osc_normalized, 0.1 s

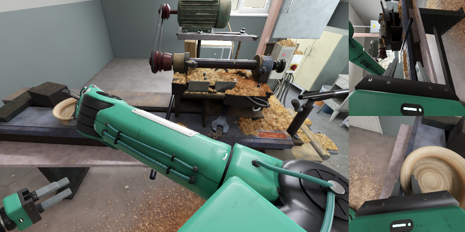R 890 -57 52, 45 58 -68, 88 -41 23, 23. L 520 44 79, 13 -97 -21, 12 23 -97, 52. Camera 122 -54 558, 59 -50 -63, -65 -76 0

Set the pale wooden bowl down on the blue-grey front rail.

[0.003, -0.001, -0.015, 0.000, 0.000, 0.000, 1.00, 0.000, 0.000, 0.000, 0.000, 0.000, 0.000, 0.05]
